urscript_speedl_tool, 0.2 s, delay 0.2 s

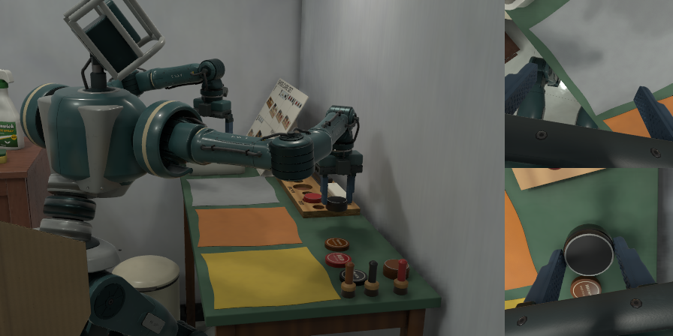R 221 504 1398, 0 100 0, 98 0 18, 55. L -116 429 1710, 0 100 0, 82 0 -57, 110. Base. Camera 584, 0 29 96, 100 -1 0

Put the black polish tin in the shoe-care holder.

speedl(in_tool([0.196, -0.011, 0.002, 0.00, 0.00, 0.00]), a=5) # right
rq_move(140) # right
speedl(in_tool([0.000, 0.000, 0.000, 0.00, 0.00, 0.00]), a=5) # left
rq_move(0) # left
set_base([0.000, 0.000, 0.00])
